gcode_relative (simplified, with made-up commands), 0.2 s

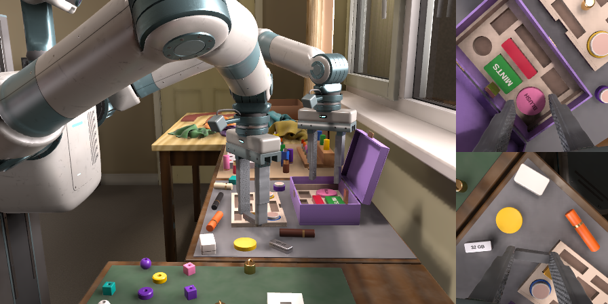R 505 -138 776, 0 0 -100, -50 87 0, 53. L 693 44 794, 1 0 -100, -85 53 0, 51. Base. Camera 466 -917 1091, -1 97 -23, 100 1 -2

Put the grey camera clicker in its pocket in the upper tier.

T1 G91 G1 X-9.0 Y19.8 Z0.5 A0.0 B0.0 C-7.7 S46.9
T2 G91 G1 X-24.9 Y20.6 Z1.5 A0.1 B0.1 C-0.5 S42.1
